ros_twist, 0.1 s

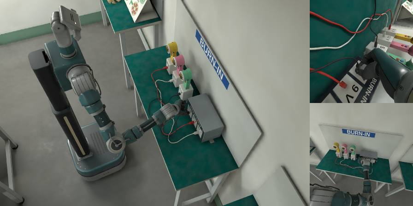R 571 -342 855, 74 -31 -60, 12 94 -33, 3, tips 21 35 124, 16 61 126, 7 45 63, -10 43 56, -22 41 51. Base. Camera 22 -1095 2396, 22 49 -84, 91 -42 0

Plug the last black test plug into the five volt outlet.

twist: {linear: {x: -0.070, y: 0.025, z: 0.102}, angular: {x: 0.00, y: 0.00, z: 0.00}}
gripper: {position: 0.008}
thumb: {thumb_x: -0.014, thumb_y: -0.049, thumb_z: 0.004}
index: {index_x: 0.000, index_y: 0.044, index_z: 0.004}
middle: {middle_x: 0.000, middle_y: -0.010, middle_z: 0.015}
ring: {ring_x: 0.001, ring_y: -0.011, ring_z: 0.021}
little: {little_x: -0.002, little_y: 0.000, little_z: 0.010}
cmd_vel: {linear: {x: 0.000, y: 0.000}, angular: {z: 0.00}}
